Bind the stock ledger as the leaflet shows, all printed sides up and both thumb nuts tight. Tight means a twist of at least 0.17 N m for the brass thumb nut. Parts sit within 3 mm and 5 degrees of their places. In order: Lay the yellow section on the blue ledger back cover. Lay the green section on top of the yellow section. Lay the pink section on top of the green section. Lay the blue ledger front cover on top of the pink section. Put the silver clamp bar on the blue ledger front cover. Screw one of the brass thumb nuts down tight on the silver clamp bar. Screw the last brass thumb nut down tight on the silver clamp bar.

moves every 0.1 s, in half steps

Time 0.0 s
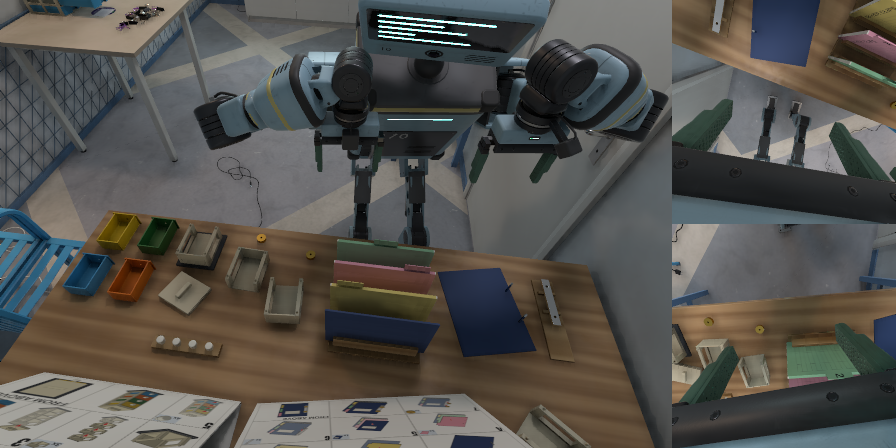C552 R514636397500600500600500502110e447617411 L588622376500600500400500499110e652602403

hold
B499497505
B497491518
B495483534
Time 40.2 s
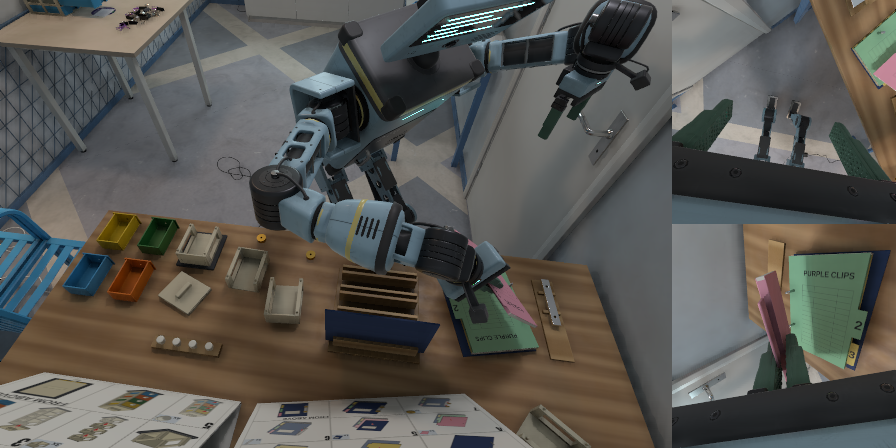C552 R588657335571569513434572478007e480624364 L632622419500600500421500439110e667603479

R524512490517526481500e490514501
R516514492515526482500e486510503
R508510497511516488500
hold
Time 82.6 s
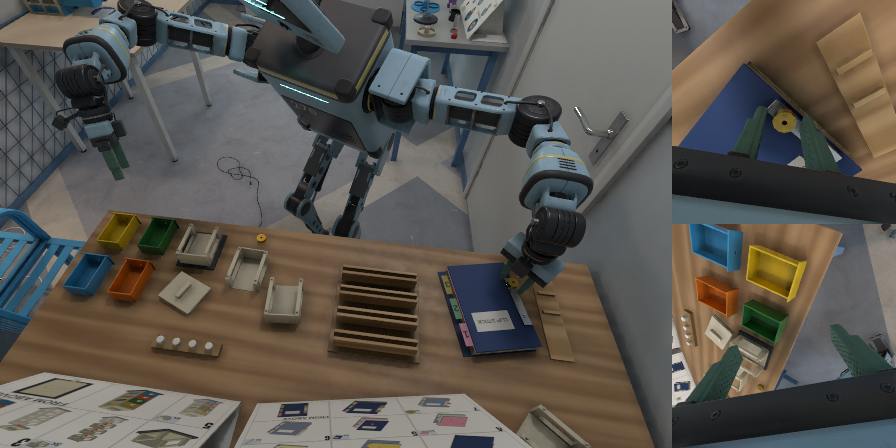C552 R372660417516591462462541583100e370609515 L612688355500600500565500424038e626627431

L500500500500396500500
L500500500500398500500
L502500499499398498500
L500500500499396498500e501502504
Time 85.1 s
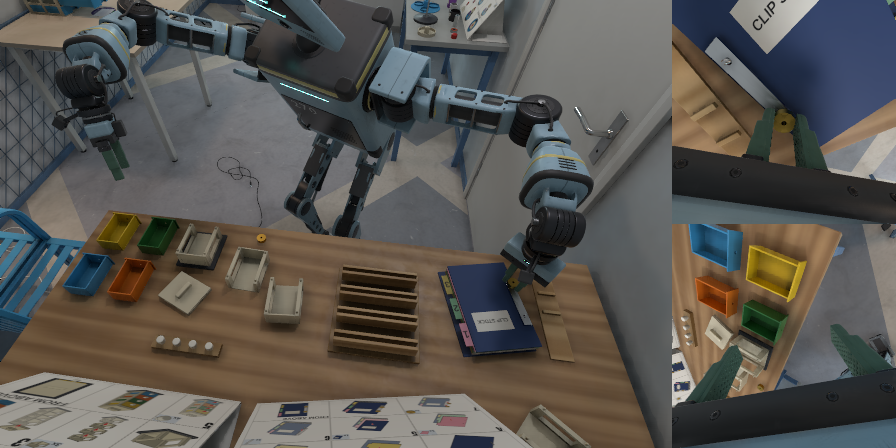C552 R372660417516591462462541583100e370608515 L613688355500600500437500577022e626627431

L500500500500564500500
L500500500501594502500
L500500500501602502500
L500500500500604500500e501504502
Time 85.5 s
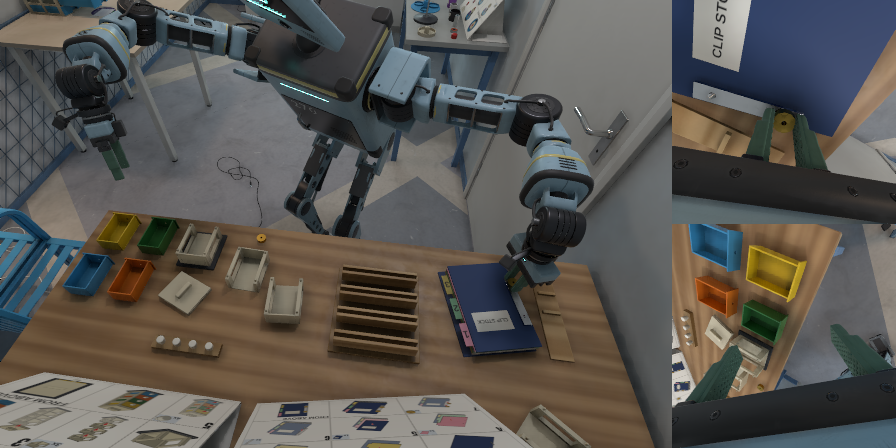C552 R372660417516591462462541583100e370608515 L613688355500600500493500600022e626626431

L500500500500604500500
L500500500500604500500
L500500500502604499500
L500500500502604499500e500504500
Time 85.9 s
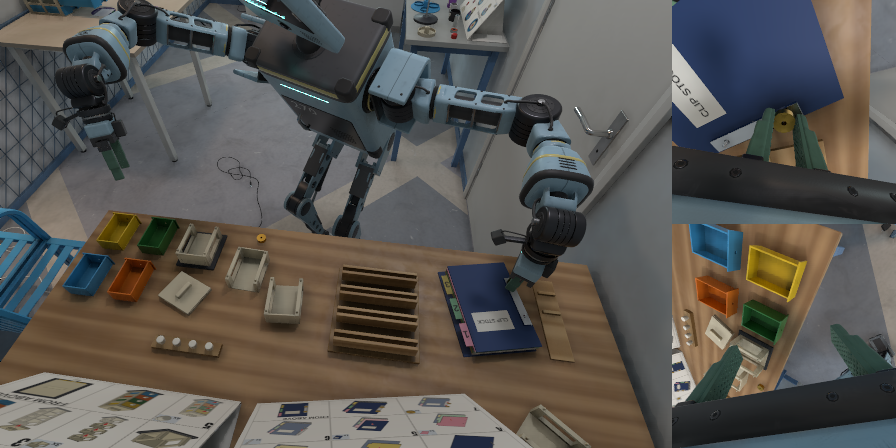C552 R372660417516591462462541583100e370609515 L613688355500600500566500575022e626627431

L500500500500604500500
L500500500500604500500
L500500500500602500500
L500500500502602499500e501506502
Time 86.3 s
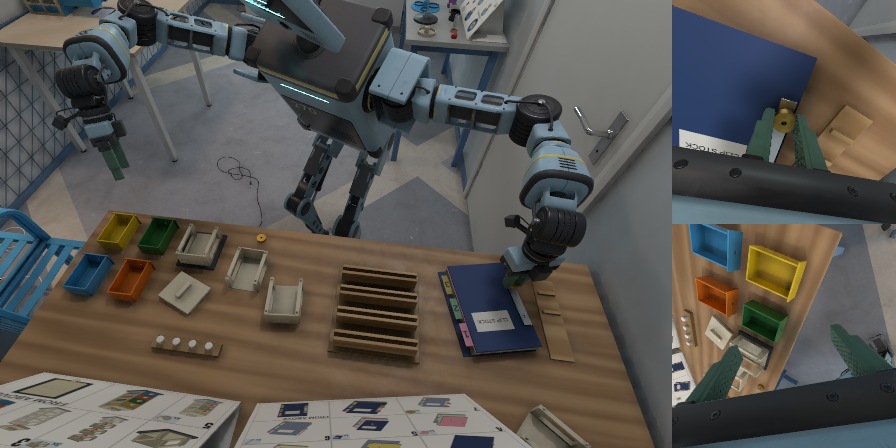C552 R372660417516591462462541583100e370609515 L613688355500600500600500507022e626627431

L500500500502604499500
L500500500500604500500
L500500500500604500500
L500500500500604500500e501504502
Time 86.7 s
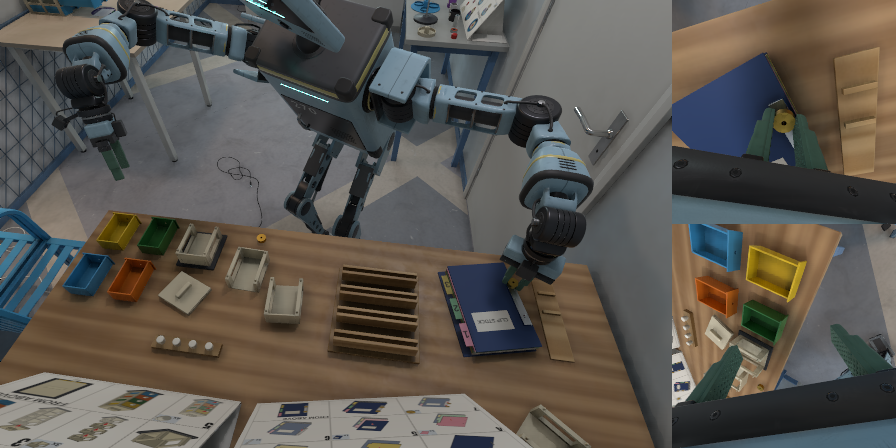C552 R372660417516591462462541583100e370609515 L613688355500600500576500434022e626627431

L500500500500604500500
L500500500500604500500
L500500500500604500500
L500500500502604499500
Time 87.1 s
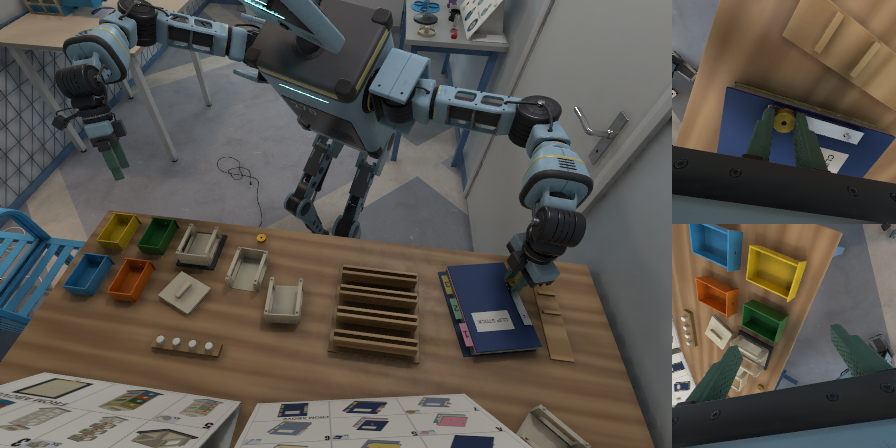C552 R372660417516591462462541583100e370609515 L613688355500600500507500400022e626627431

L500500500502604499500e500506500
L500500500500602500500
L500500500502602499500
L500500500502604499500
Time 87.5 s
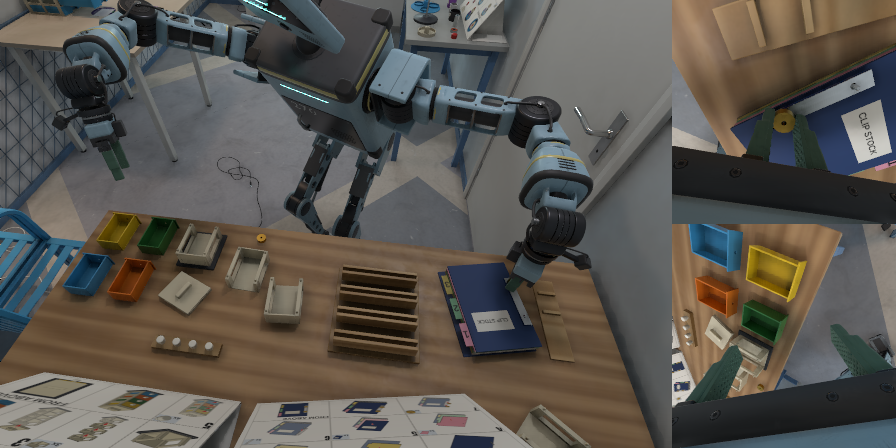C552 R372660417516591462462541583100e370609515 L613688355500600500434500424022e626628431

L500500500500604500500e501508497
L500500500500604500500
L500500500502604499500
L500500500502580499500
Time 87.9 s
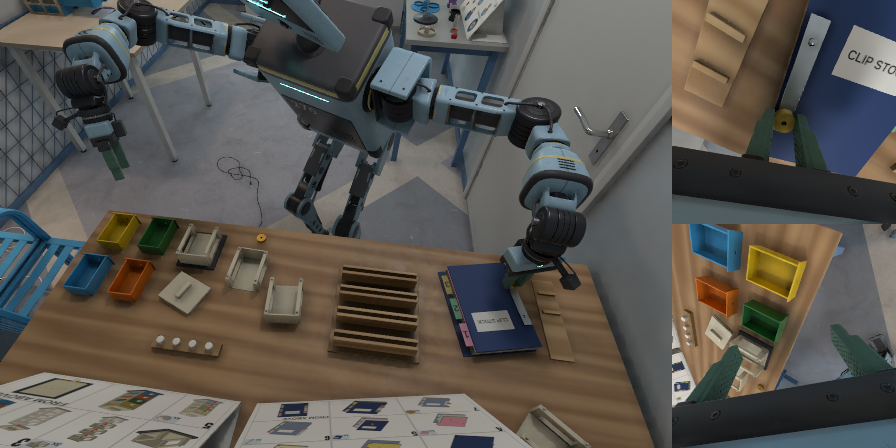C552 R372660417516591462462541583100e370608515 L613688355500600500400500493022e626629431

L500500500500538500500
L500500500500510500500
hold
hold
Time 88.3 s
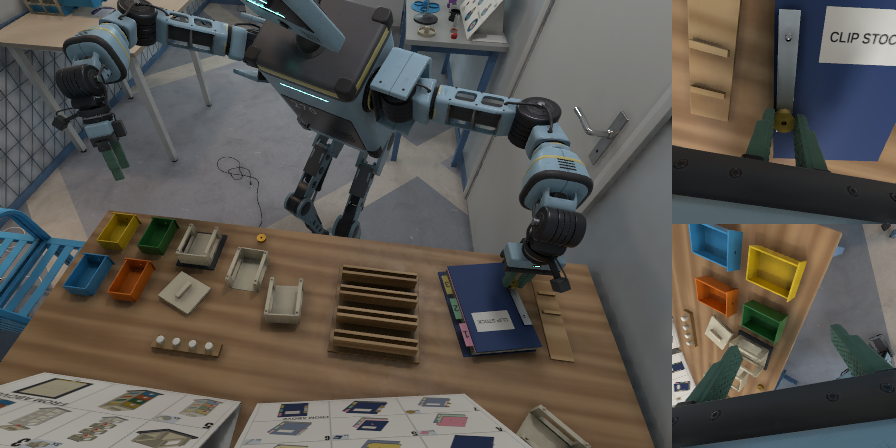C552 R372660417516591462462541583100e370608515 L613688355500600500401500510022e626628431

L500500500500500500516
hold
hold
hold
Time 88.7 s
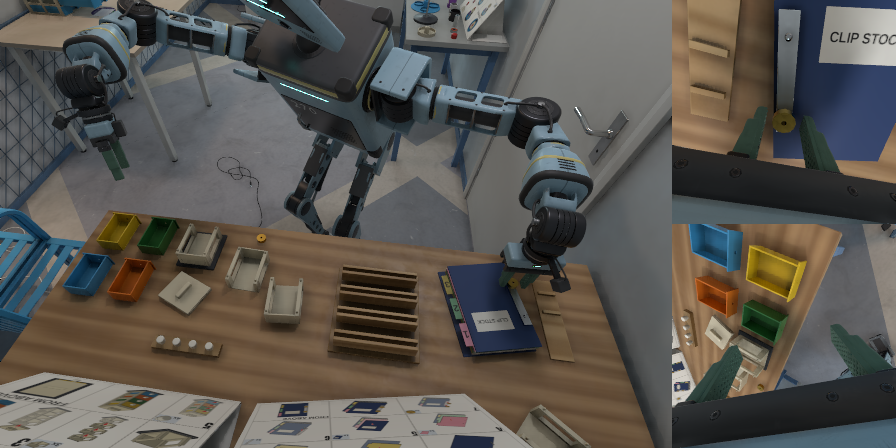C552 R372660417516591462462541583100e370608515 L613688355500600500401500511038e626628431

L500500500500476500500
L500500500500434500500
L500500500500406500500
L500500500500398500500e501502502
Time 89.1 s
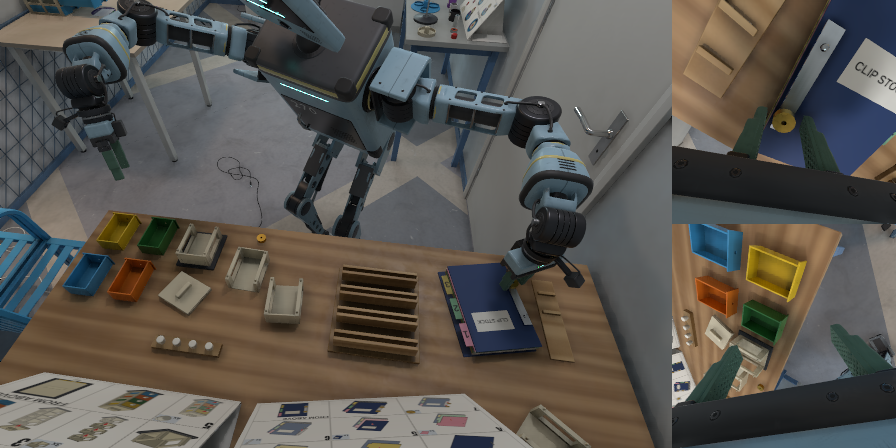C552 R372660417516591462462541583100e370608515 L613688355500600500408500460038e626628431

L500500500500396500500
L500500500500396500500
L500500500500396500500
L500500500500398500500e501502502
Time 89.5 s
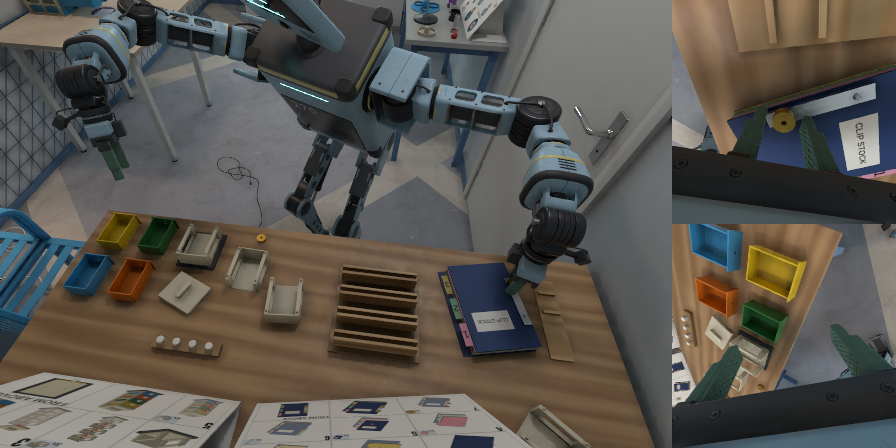C552 R372660417516591462462541583100e370608515 L613688355500600500464500407038e626628431

L500500500499398498500
L499500498499396498500
L500500500500396500500
L500500500498396501500e501500504
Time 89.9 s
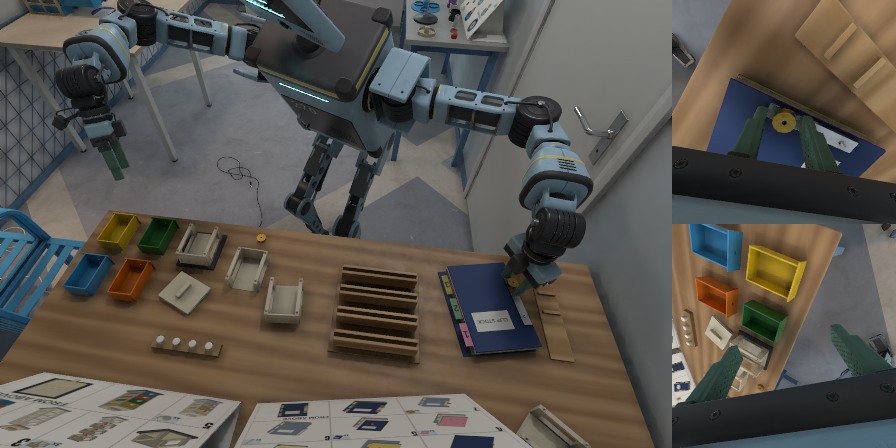C552 R372660417516591462462541583100e370608515 L613688355500600500540500409038e626628431

L500500500498396501500
L500500500500398500500
L500500500500398500500
L500500500500396500500e501502502
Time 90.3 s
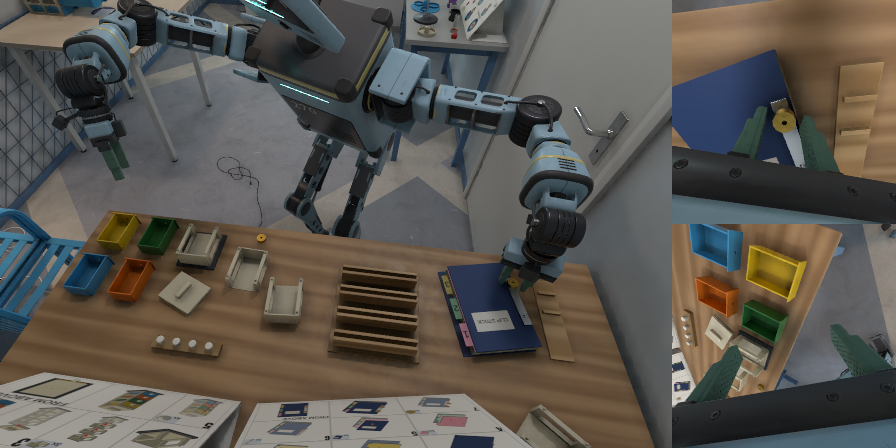C552 R372660417516591462462541583100e370609515 L612688355500600500593500464038e626627431

L500500500500396500500
L500500500500396500500
L500500500500396500500
L500500500500396500500e501502502
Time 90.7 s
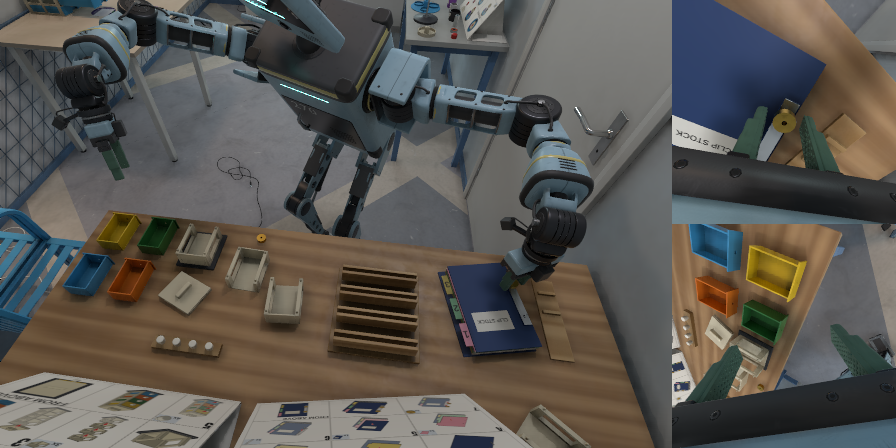C552 R372660417516591462462541583100e370609515 L613688355500600500591500541038e626627431

L500500500500398500500
L500500500500398500500
L500500500499396498500
L500500500499396498500e501502502
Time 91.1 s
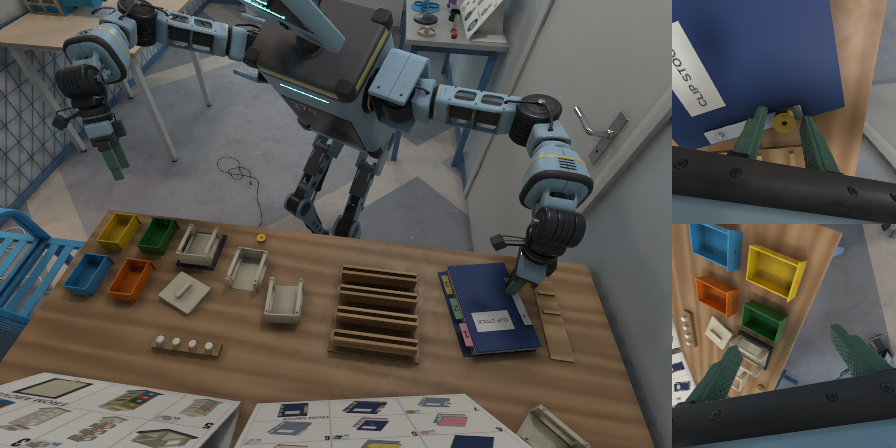C552 R372660417516591462462541583100e370609515 L613688355500600500536500593038e626627431

L500500500500396500500
L500500500501398502500
L500500500500398500500
L500498500500396500500e501500502
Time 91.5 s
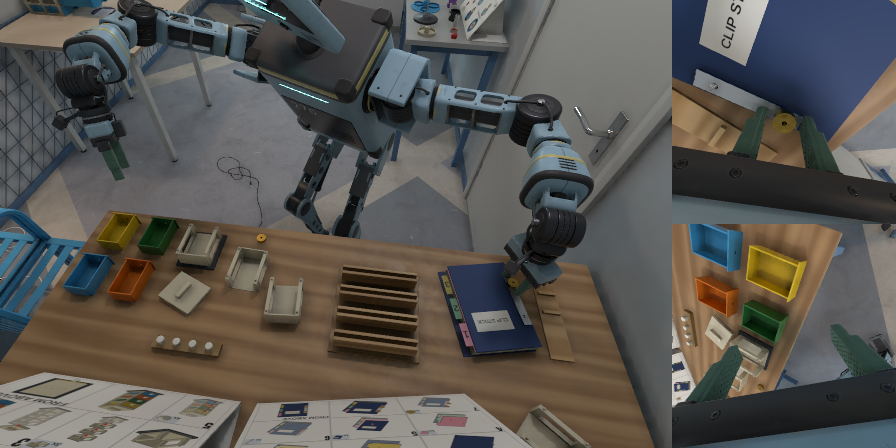C552 R372660417516591462462541583100e370609515 L613688355500600500460500592038e626626431

L500500500500420500500
L500500500500462500500
L500500500500490500500
hold
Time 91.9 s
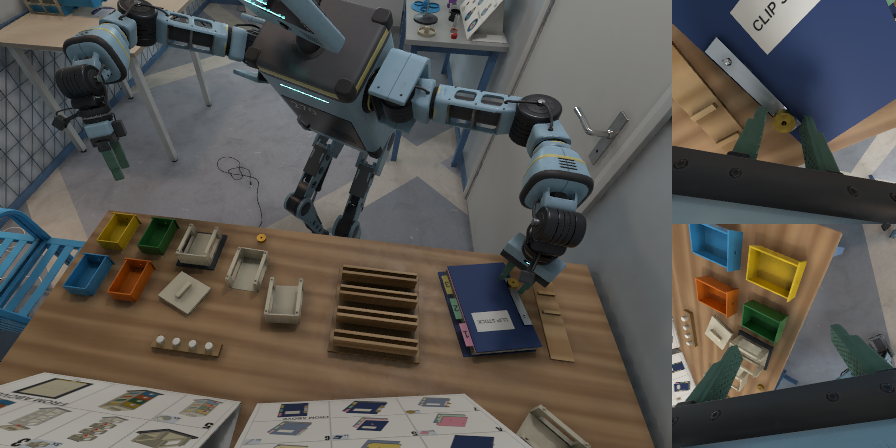C552 R372660417516591462462541583100e370609515 L613688355500600500437500577038e626627431

L500500500500500500462
hold
hold
hold
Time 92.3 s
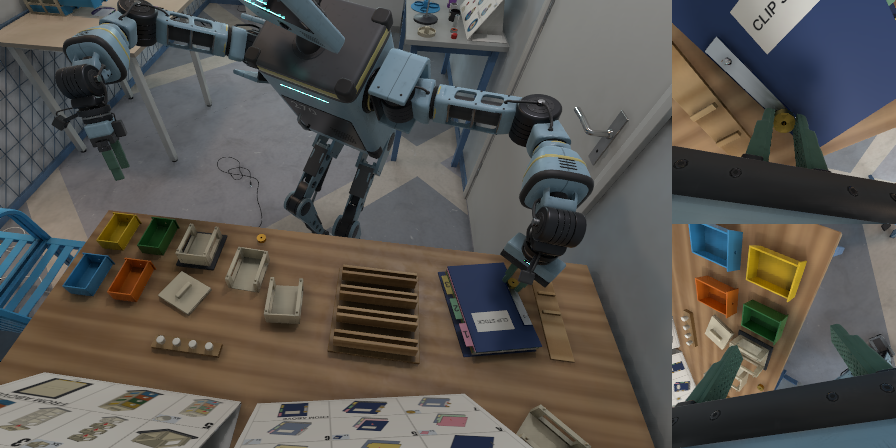C552 R372660417516591462462541583100e370609515 L613688355500600500436500577022e626627431

hold
hold
L500500500500524500500
L500500500500566500500
L500500500500594500500
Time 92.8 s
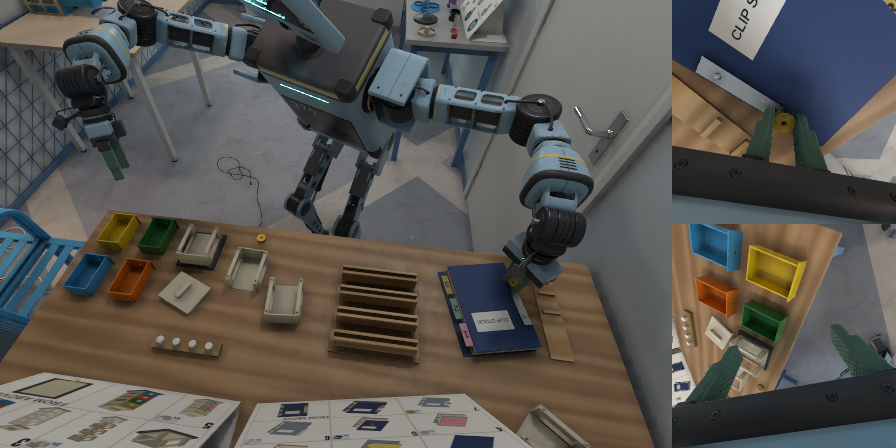C552 R372660417516591462462541583100e370609515 L613688355500600500465500594022e626626431

L500500500500602500500e501508497
L500500500500604500500
L500500500500604500500
L500500500500604500500
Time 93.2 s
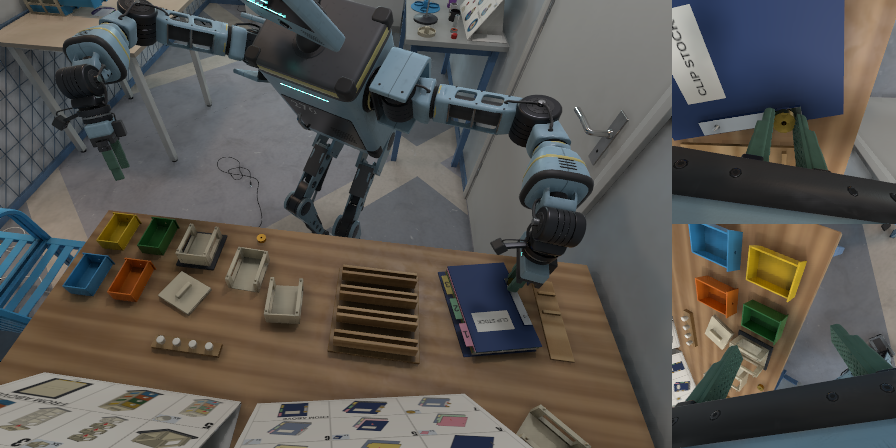C552 R372660417516591462462541583100e370608515 L613688355500600500541500591022e626627431

L500500500502604499500
L500500500502604499500e499506498
L500500500500602500500
L500500500500602500500
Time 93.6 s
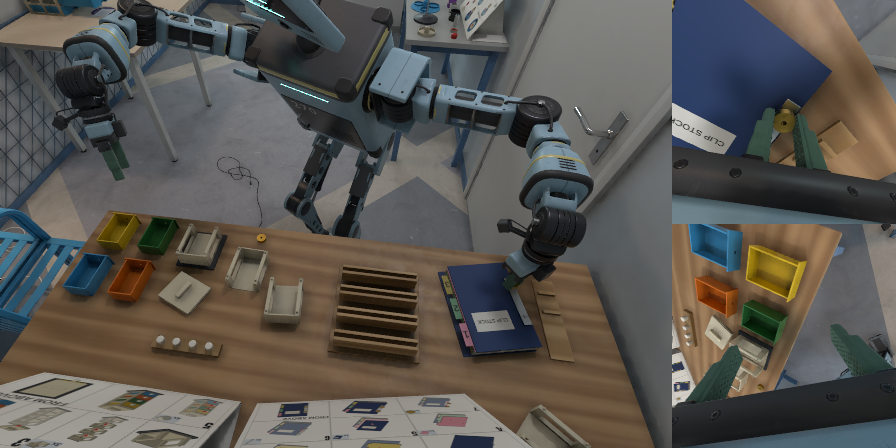C552 R372660417516591462462541583100e370609515 L613688355500600500593500536022e626627431

L500500500500604500500
L500500500500604500500
L500500500500604500500e500504500
L500500500500604500500
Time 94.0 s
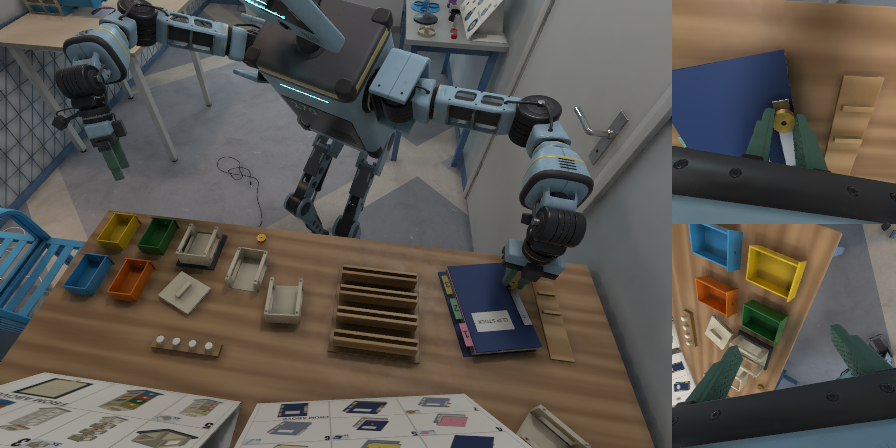C552 R372660417516591462462541583100e370609515 L613688355500600500591500459022e626627431

L500500500502604499500
L500500500502604499500
L498500501500604500500e501508497
L498500501500602500500
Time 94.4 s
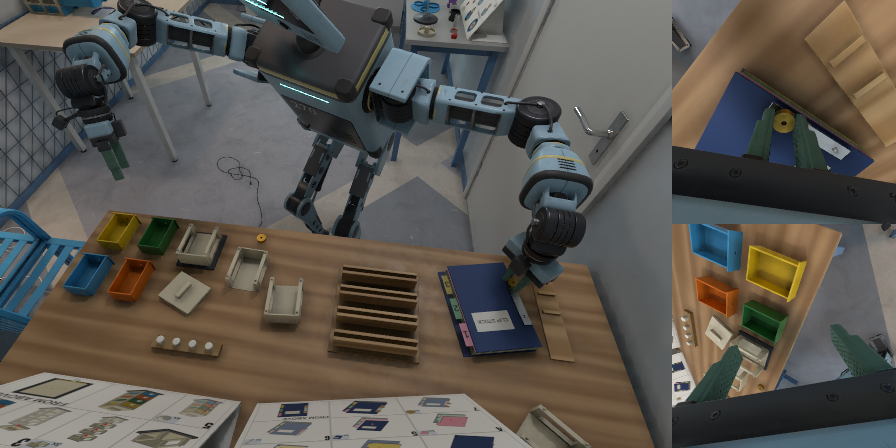C552 R372660417516591462462541583100e370609515 L613688355500600500536500407022e626628431

L499500498500602500500
L500500500500604500500
L500502500500604500500
L500502500500604500500
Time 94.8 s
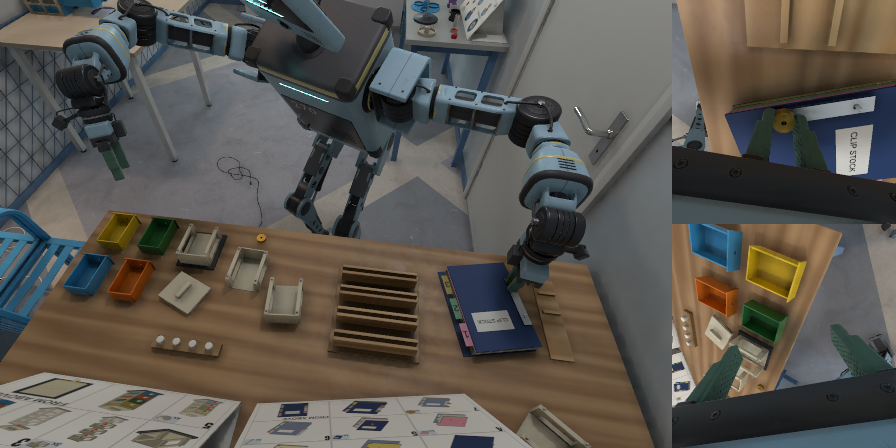C552 R372660417516591462462541583100e370608515 L613688355500600500459500409022e626628431

L500500500502604499500e499504498
L500502500502604499500
L498502501502604499500
L500502500502602499500
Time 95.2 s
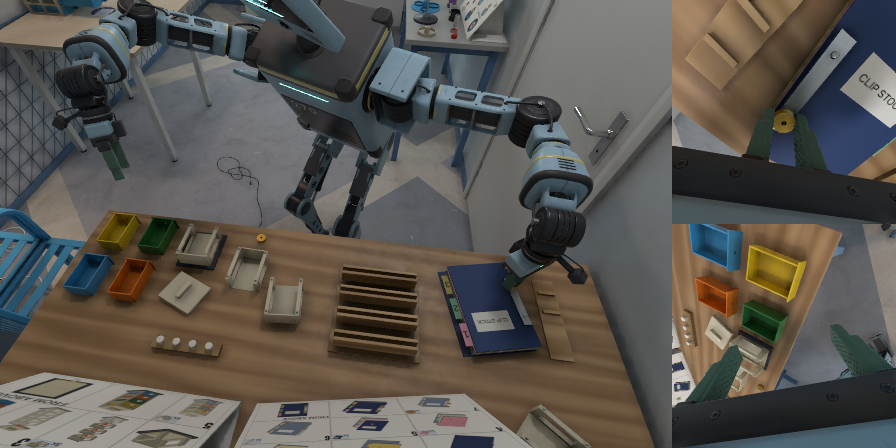C552 R372660417516591462462541583100e370608515 L613688355500600500407500464022e626628431

L500502500502602499500e500506500
L500500500502580499500
L500500500502540499500
hold
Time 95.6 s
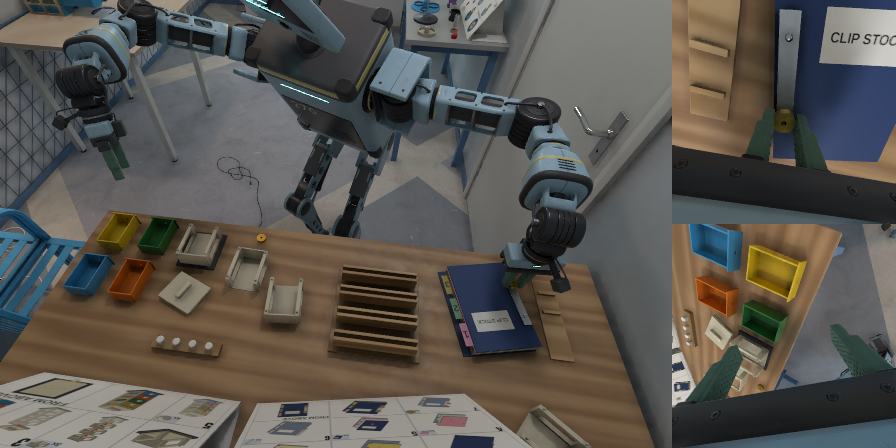C552 R372660417516591462462541583100e370609515 L613688355500600500401500510022e626628431

hold
L500500500500500500516
hold
hold
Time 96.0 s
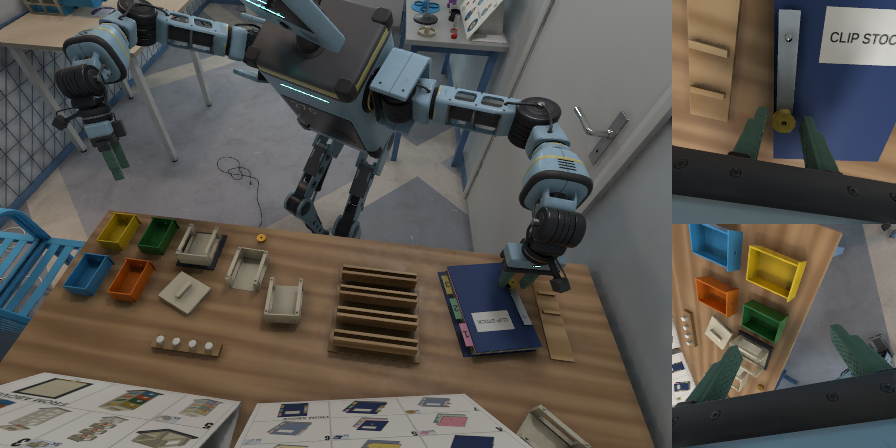C552 R372660417516591462462541583100e370609515 L613688355500600500401500510038e626628431

hold
L500500500500492500500
L500500500500456500500
L500500500500418500500
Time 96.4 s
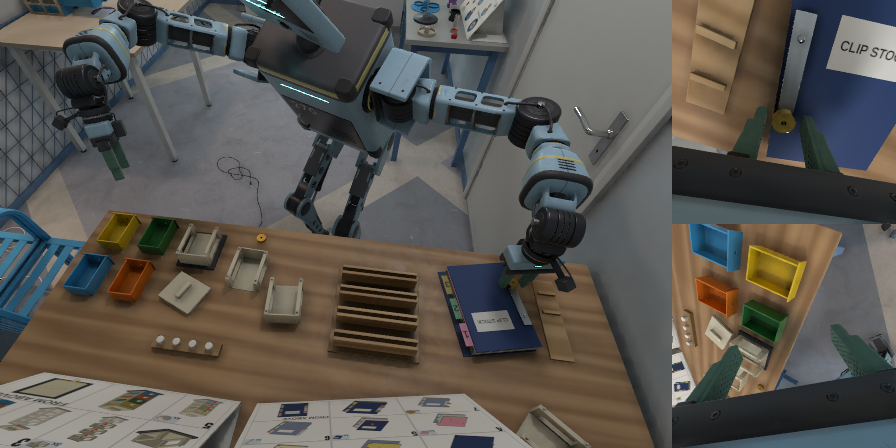C552 R372660417516591462462541583100e370609515 L613688355500600500401500488038e626628431

L500500500500400500500
L500500500500396500500e501502502
L500500500500396500500
L500500500500396500500
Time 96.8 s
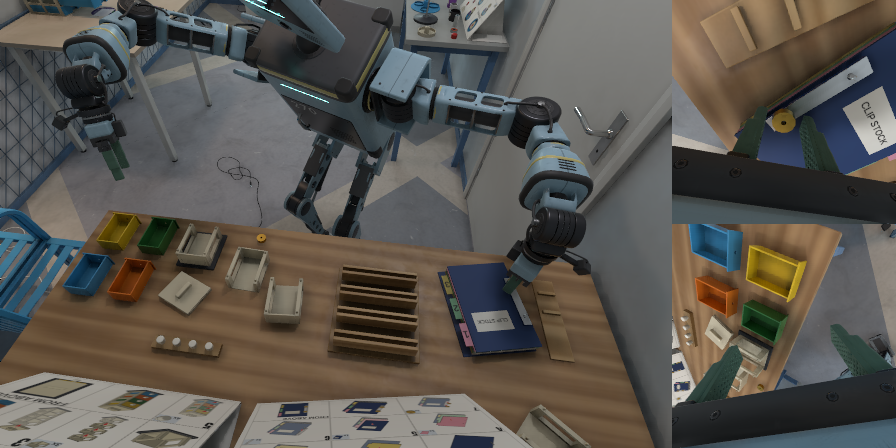C552 R372660417516591462462541583100e370609515 L612688355500600500439500421038e626628431

L500500500500396500500
L500500500499396498500e501502502
L500500500499396498500
L500500500500398500500
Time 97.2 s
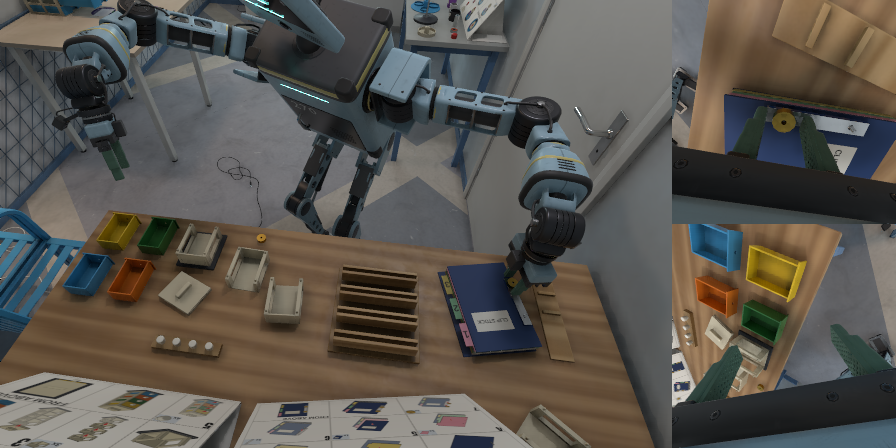C552 R372660417516591462462541583100e370609515 L612688355500600500513500401038e626628431

L500500500500398500500
L500500500498396501500e503506501
L500500500498396501500
L499500498500398500500
